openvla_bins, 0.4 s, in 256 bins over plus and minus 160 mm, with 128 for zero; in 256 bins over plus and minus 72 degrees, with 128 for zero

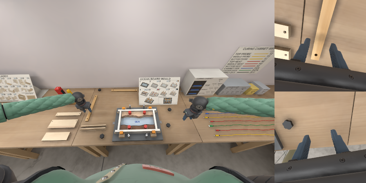R 411 219 748, 0 69 72, 99 -11 11, 50. L -482 189 889, 0 69 72, 100 -2 2, 47. Base. Head 0 46. Camera 832, 0 -69 -72

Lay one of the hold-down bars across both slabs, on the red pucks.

128 128 128 128 128 128 115 127 108 159 128 128 128 109 128 128 128 128 128
